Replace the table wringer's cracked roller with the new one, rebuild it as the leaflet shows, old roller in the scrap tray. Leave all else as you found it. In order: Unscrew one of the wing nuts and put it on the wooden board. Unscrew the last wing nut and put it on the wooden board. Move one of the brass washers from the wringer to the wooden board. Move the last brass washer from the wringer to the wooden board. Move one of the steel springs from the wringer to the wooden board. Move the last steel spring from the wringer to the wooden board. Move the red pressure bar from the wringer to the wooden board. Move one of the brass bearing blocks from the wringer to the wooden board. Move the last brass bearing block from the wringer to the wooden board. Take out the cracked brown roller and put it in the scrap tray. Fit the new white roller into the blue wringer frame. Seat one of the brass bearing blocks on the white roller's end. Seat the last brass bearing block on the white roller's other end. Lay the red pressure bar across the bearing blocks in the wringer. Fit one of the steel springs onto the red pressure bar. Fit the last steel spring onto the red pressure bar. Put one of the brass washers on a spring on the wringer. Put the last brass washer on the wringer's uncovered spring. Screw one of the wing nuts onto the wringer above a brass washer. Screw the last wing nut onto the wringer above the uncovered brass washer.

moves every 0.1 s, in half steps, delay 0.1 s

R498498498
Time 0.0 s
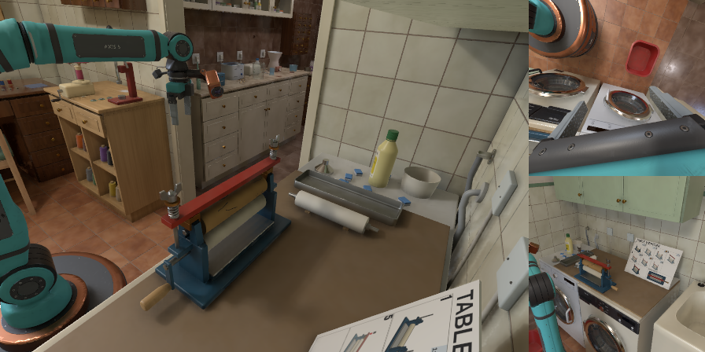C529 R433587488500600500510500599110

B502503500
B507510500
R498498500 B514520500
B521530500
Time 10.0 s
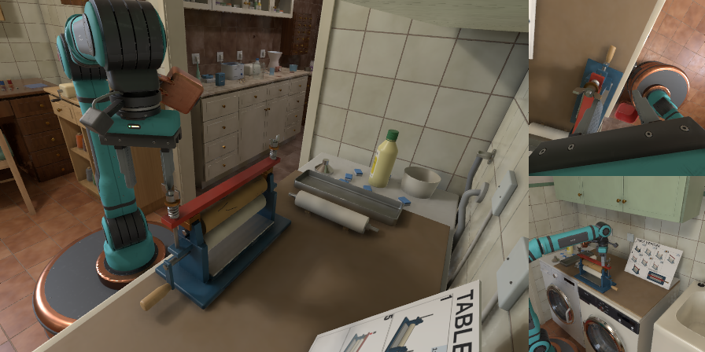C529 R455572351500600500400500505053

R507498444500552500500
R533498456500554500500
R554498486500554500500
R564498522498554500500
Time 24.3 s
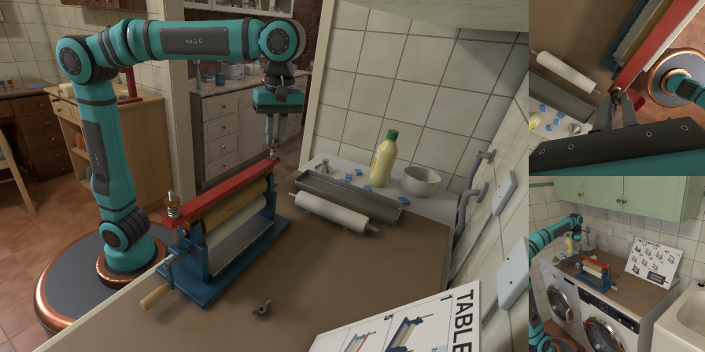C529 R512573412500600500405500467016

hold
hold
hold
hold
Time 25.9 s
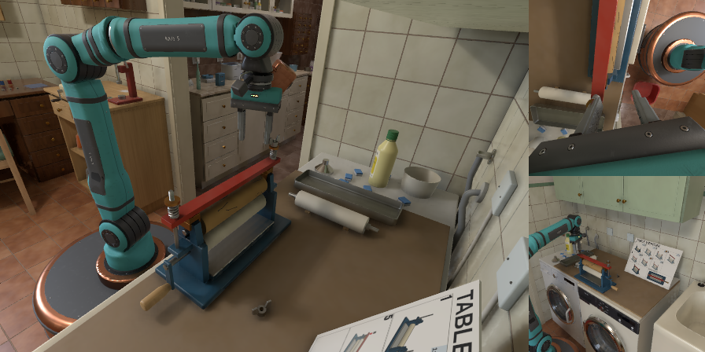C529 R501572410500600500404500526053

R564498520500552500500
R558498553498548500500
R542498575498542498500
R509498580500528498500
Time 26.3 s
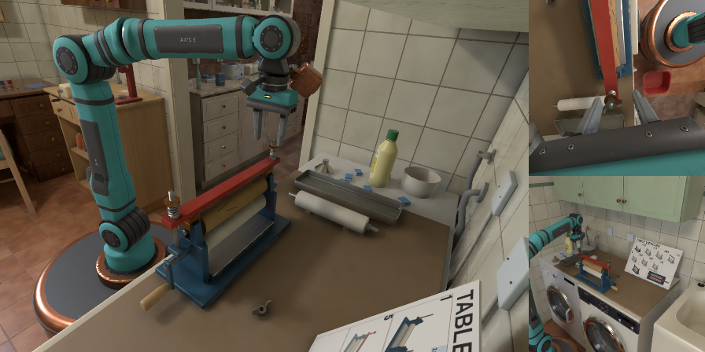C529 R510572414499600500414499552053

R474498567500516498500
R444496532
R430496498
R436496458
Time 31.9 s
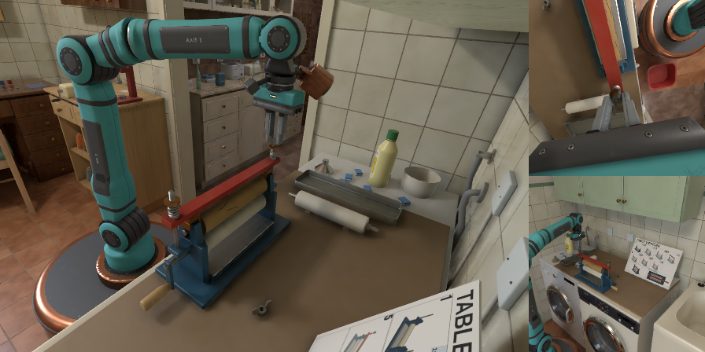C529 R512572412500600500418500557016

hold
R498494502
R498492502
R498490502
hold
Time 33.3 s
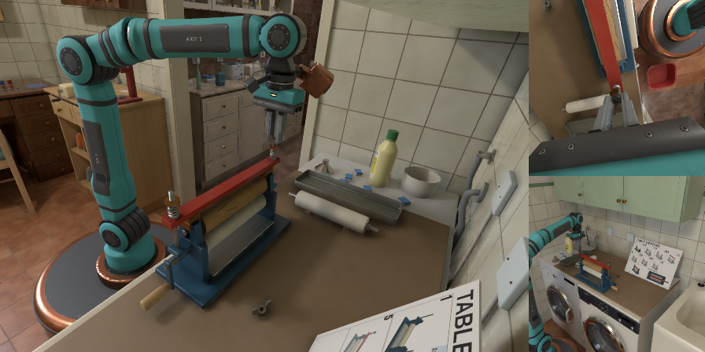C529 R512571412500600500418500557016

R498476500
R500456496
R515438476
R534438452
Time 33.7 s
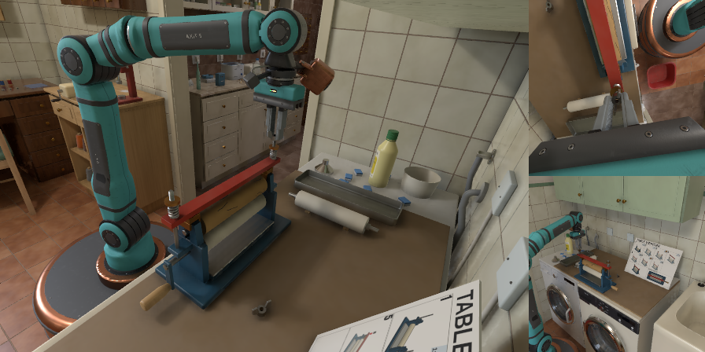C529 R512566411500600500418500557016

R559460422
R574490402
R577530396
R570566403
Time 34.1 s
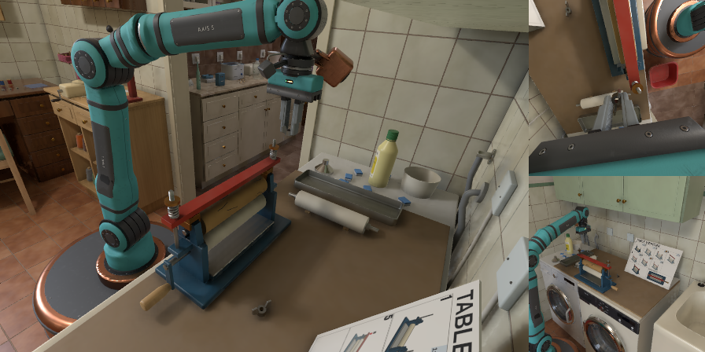C529 R523563398500600501418499557016

R555598422
R543618439
R534632452
R529638457
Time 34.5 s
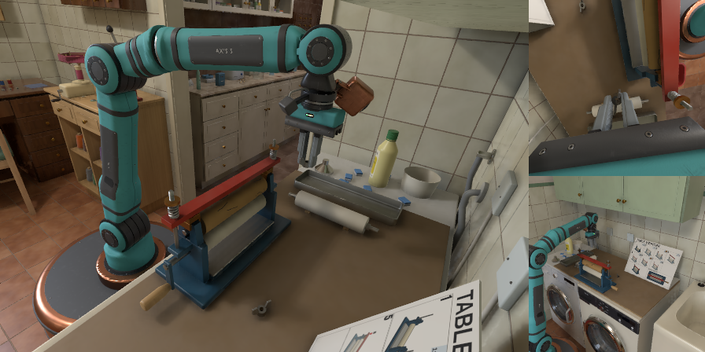C529 R531579387500600500418499558016

R527640461
R527640461
R525640463
R522640466
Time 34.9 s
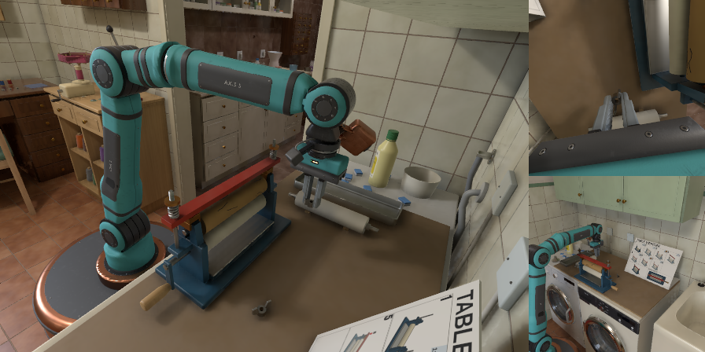C529 R536602380500600500418499558016

R515638478
R508630487
R502606496
R500574500
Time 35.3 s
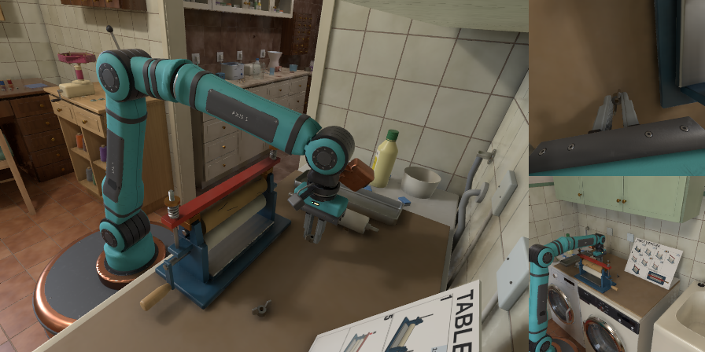C529 R538623377499600500418499557016

R500540502
R498516502500500498520
R500504502
hold
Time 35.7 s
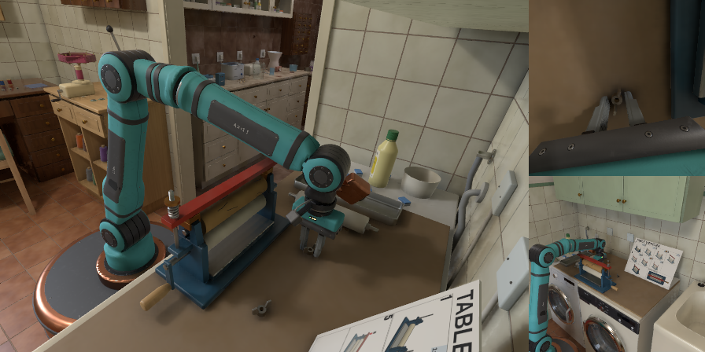C529 R538629377500600500418500557036

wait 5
R498496504
hold
hold
R500474502
R498448502
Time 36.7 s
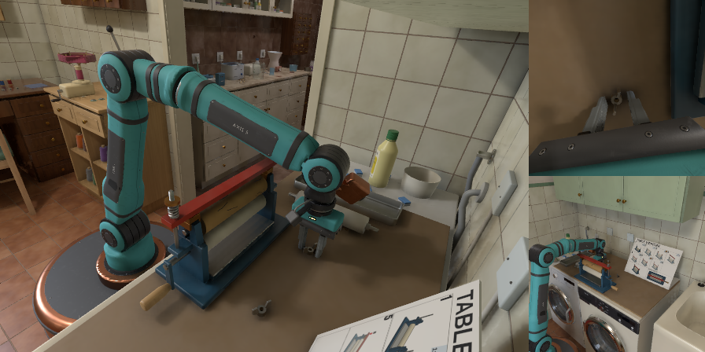C529 R538629377500600500418500557036

R490408499
R477380493498500500506
R455364485
R438362479
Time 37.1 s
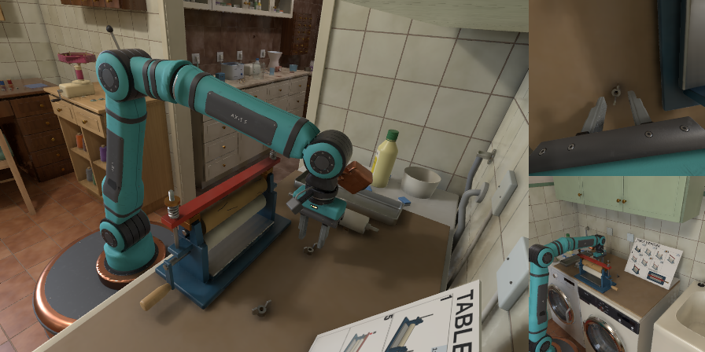C529 R537615376501600500418500557042

R425366473
R419366472
R417370470
R417368470
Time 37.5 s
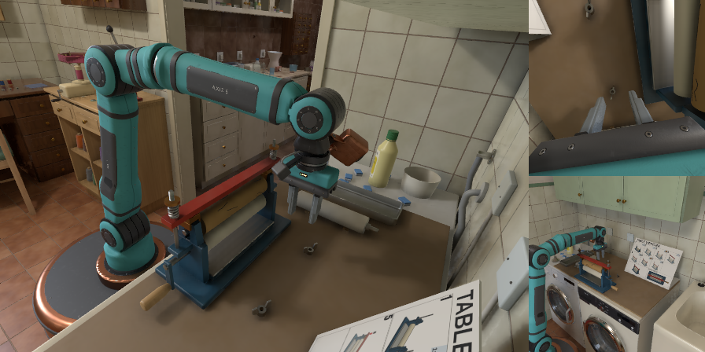C529 R526594372501600500418501557042

R417370470500500502500
R415372470
R403384465
R392400459
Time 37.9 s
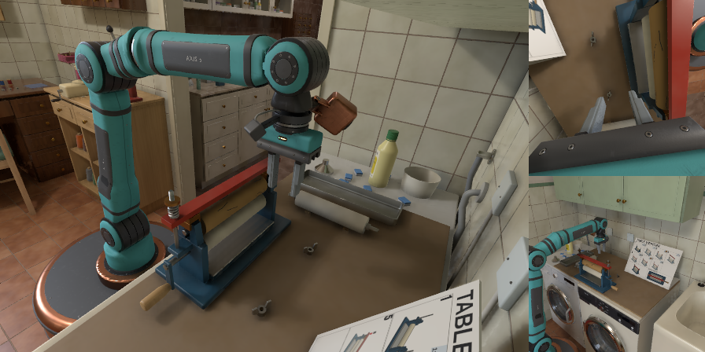C529 R513574367501600500418501557042

R377428453
R365454450
R359478445
R355490445
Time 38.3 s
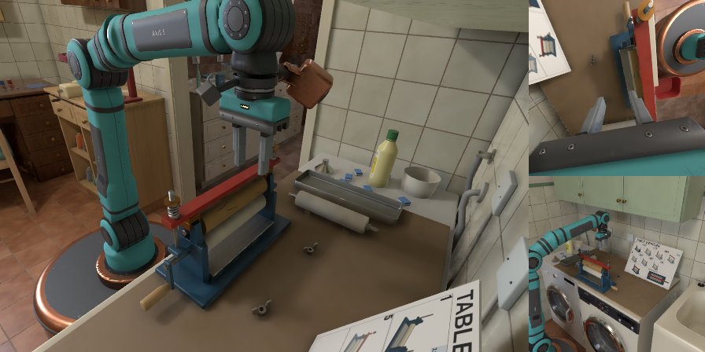C529 R494563359501600500418501557042

R356500443
R363510448
R396538460
R434564476
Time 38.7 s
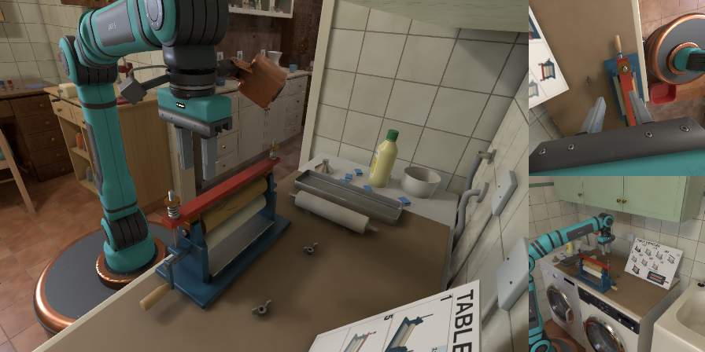C529 R473564349501600500418501557042

R469572490
R488562497
R494536501
hold
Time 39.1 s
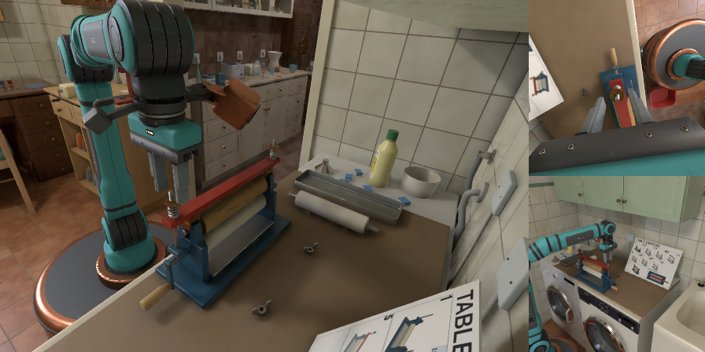C529 R467574347500600500418500557042

hold
R498500502500500500460
R500498502500500500460
R500498502500500500460
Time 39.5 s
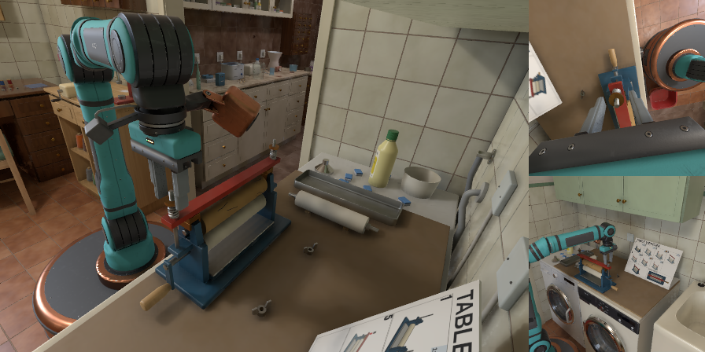C529 R467575347500600500418500557024

hold
hold
hold
R498476504
R500454502
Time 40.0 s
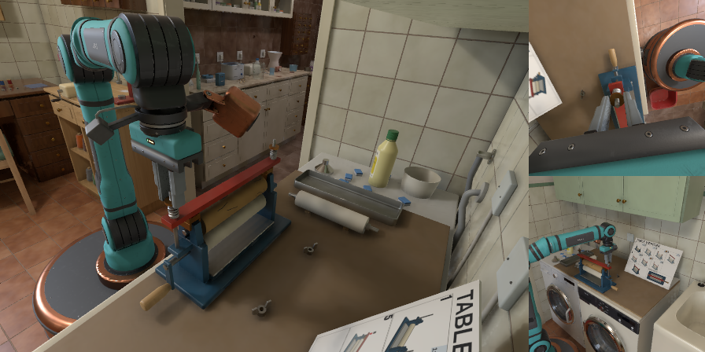C529 R467575347500600500418500557024

R508428501
R523416497
R562430489
R597456479
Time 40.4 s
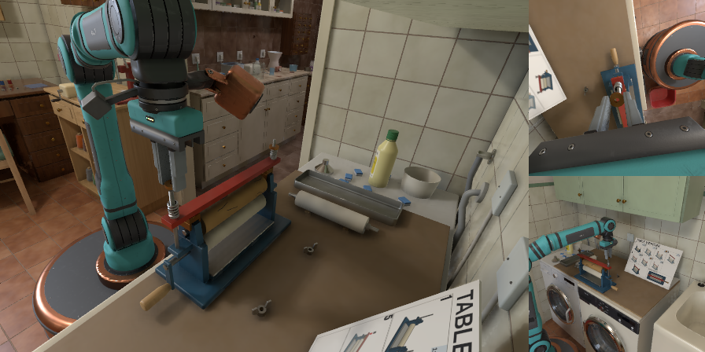C529 R472563346500600500418500557024

R624494472
R632524469
R624558470
R610582471
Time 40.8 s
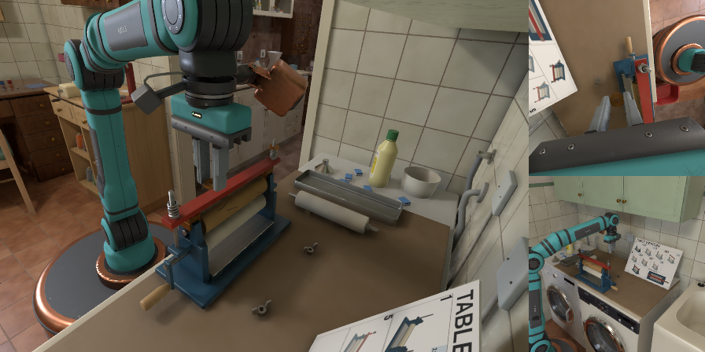C529 R490565342499600500418499557024

R592606472
R579618475
R573626476
R571626476
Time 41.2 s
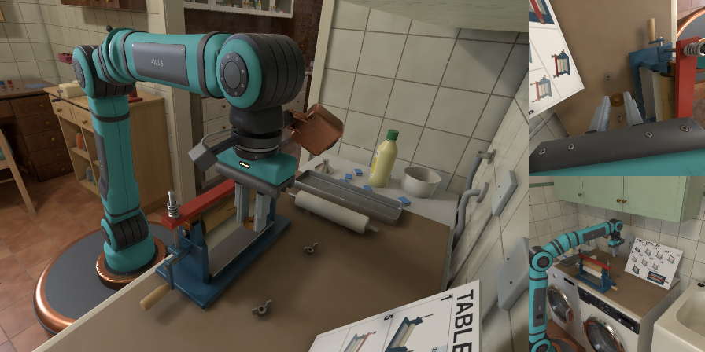C529 R504583337499600500418499557024

R571628476
R569628476
R567630478
R561630481
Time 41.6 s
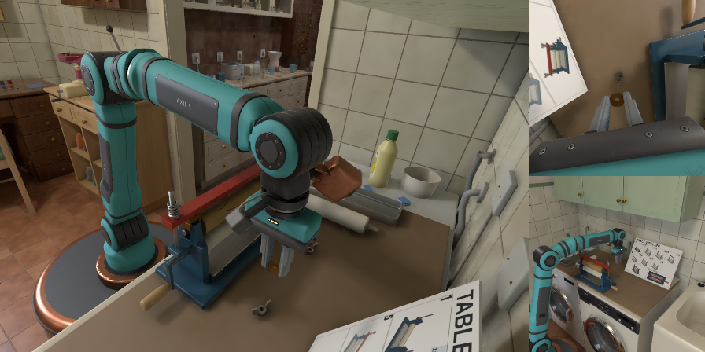C529 R515604333499600500418499557024

R544632487
R525628493
R508604497
R502572500
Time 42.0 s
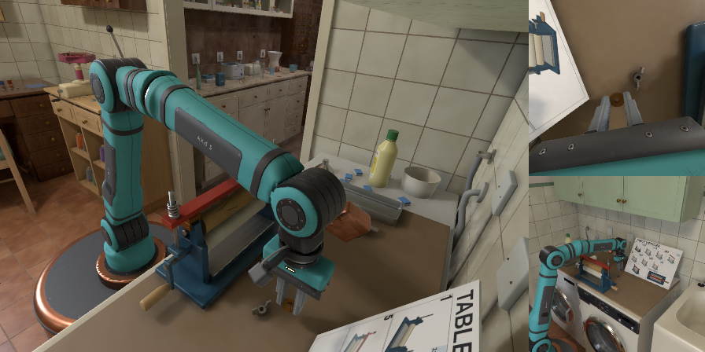C529 R521624332500600500418500557024

R498540502
R498518502500500500518
hold
hold
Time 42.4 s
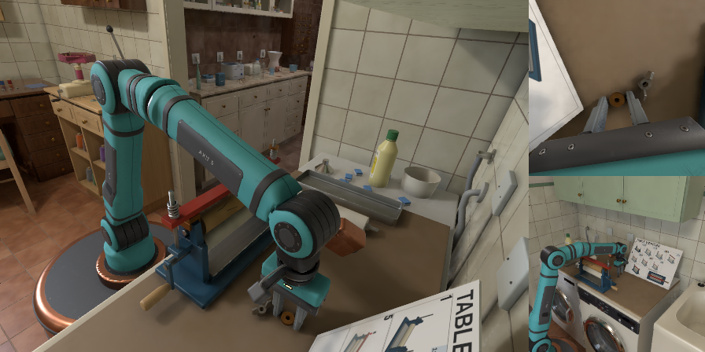C529 R521630332500600500418500557042

hold
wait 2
R500476502
R500452504
R497416512
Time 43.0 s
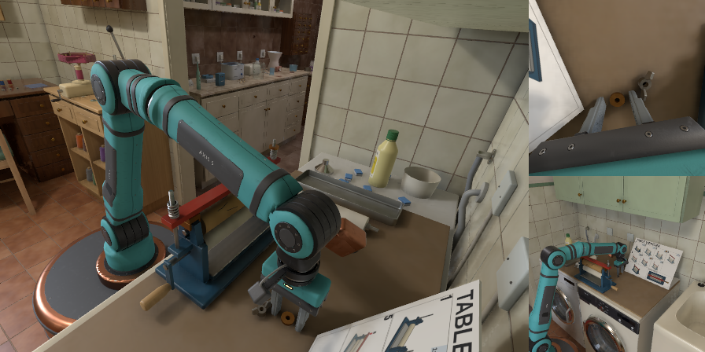C529 R521627331500600500418500557042

R493390521
R489376543
R485374563
R481376580
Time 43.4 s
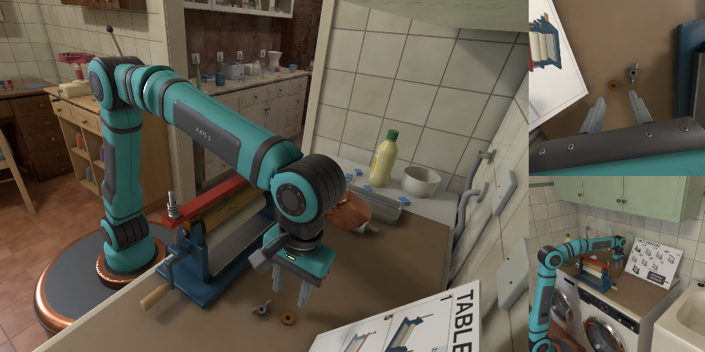C529 R520610336500600500418500557042

R478382586
R478382588
R478382588
R479382590
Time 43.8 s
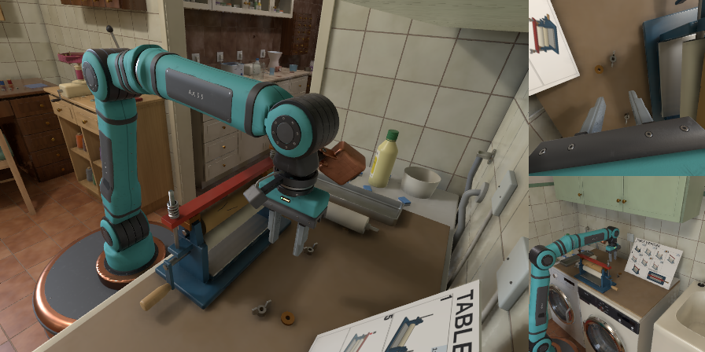C529 R517592350500600500418500557042

R477382592
R479386592
R479390596
R482404607
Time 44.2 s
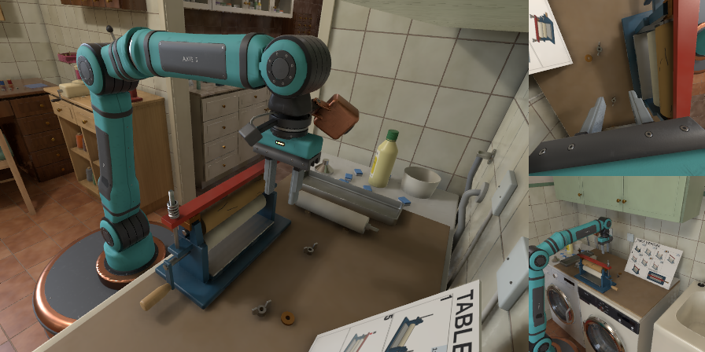C529 R514574364500600500418500557042

R486418619
R491444632
R496464640
R499484645
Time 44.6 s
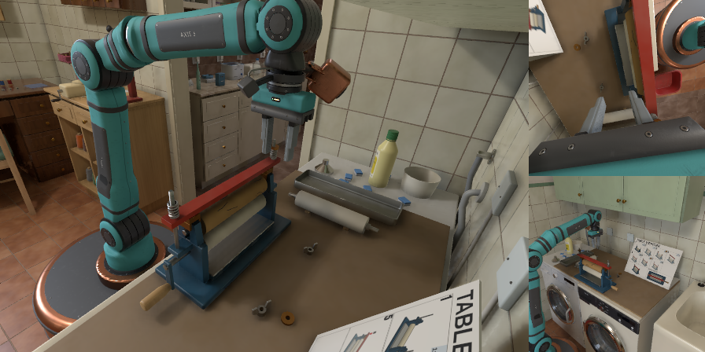C529 R512563385500600499418500557042

R499494647
R501504643
R501516631
R501542597
